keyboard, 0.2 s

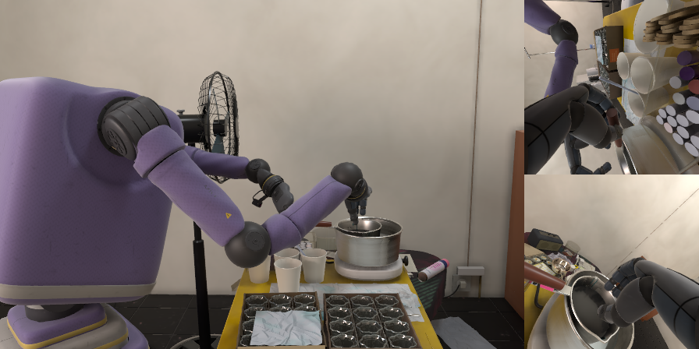R 234 368 1207, 16 94 30, 40 -34 85, 25, tips 17 20 106, 26 61 107, 7 61 107. L 99 388 1230, 80 60 -6, 9 -3 100, 9, tips 17 -29 105, 26 -53 106, 7 -53 106. Camera 535, -1 20 98, 100 4 0

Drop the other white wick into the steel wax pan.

R> r17 k6 q2 x1 L> thumb -1 7 2 index 0 -6 2 middle 0 -3 1
